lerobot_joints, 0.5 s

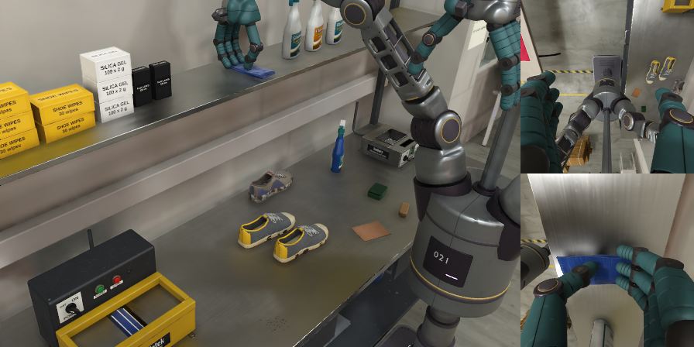R joints 20 22 -67 54 18 100 13, 308 -847 735, 0 6 -100, -1 -100 -6, 37, tips 0 -34 232, 37 31 235, 0 31 234, -37 31 235. L joints -48 16 -4 63 -15 115 129, 453 -3 958, 0 0 -100, 0 -100 0, 202, tips 0 120 232, 37 -117 234, 0 -117 234, -37 -117 234. Torso joints 377. Camera 1593 406 1373, -64 -56 -53, -68 73 5
{"right_j1.pos": 20.2, "right_j2.pos": 21.6, "right_j3.pos": -67.1, "right_j4.pos": 53.8, "right_j5.pos": 18.0, "right_j6.pos": 99.6, "right_j7.pos": 13.4, "right_grip.pos": 18, "right_thumb_x.pos": 0.0, "right_thumb_y.pos": -33.6, "right_thumb_z.pos": 231.9, "right_index_x.pos": 36.8, "right_index_y.pos": 31.2, "right_index_z.pos": 234.6, "right_middle_x.pos": 0.0, "right_middle_y.pos": 31.3, "right_middle_z.pos": 234.1, "right_ring_x.pos": -36.8, "right_ring_y.pos": 31.5, "right_ring_z.pos": 234.6, "left_j1.pos": -48.1, "left_j2.pos": 15.5, "left_j3.pos": -4.3, "left_j4.pos": 63.2, "left_j5.pos": -14.5, "left_j6.pos": 114.7, "left_j7.pos": 129.3, "left_grip.pos": 100, "left_thumb_x.pos": 0.0, "left_thumb_y.pos": 119.6, "left_thumb_z.pos": 231.8, "left_index_x.pos": 36.8, "left_index_y.pos": -116.9, "left_index_z.pos": 234.5, "left_middle_x.pos": 0.0, "left_middle_y.pos": -116.9, "left_middle_z.pos": 234.5, "left_ring_x.pos": -36.8, "left_ring_y.pos": -116.9, "left_ring_z.pos": 234.5, "t1.pos": 377.4}

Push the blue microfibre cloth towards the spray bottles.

{"right_j1.pos": 20.4, "right_j2.pos": 21.0, "right_j3.pos": -66.9, "right_j4.pos": 51.5, "right_j5.pos": 17.8, "right_j6.pos": 102.1, "right_j7.pos": 13.8, "right_grip.pos": 28, "right_thumb_x.pos": 0.0, "right_thumb_y.pos": -40.8, "right_thumb_z.pos": 231.8, "right_index_x.pos": 36.9, "right_index_y.pos": 36.2, "right_index_z.pos": 234.6, "right_middle_x.pos": 0.0, "right_middle_y.pos": 44.9, "right_middle_z.pos": 236.8, "right_ring_x.pos": -36.9, "right_ring_y.pos": 40.4, "right_ring_z.pos": 235.6, "left_j1.pos": -48.1, "left_j2.pos": 15.4, "left_j3.pos": -4.3, "left_j4.pos": 63.3, "left_j5.pos": -14.5, "left_j6.pos": 114.7, "left_j7.pos": 129.3, "left_grip.pos": 100, "left_thumb_x.pos": 0.0, "left_thumb_y.pos": 119.6, "left_thumb_z.pos": 231.8, "left_index_x.pos": 36.8, "left_index_y.pos": -116.9, "left_index_z.pos": 234.5, "left_middle_x.pos": 0.0, "left_middle_y.pos": -116.9, "left_middle_z.pos": 234.5, "left_ring_x.pos": -36.8, "left_ring_y.pos": -116.9, "left_ring_z.pos": 234.5, "t1.pos": 377.3}
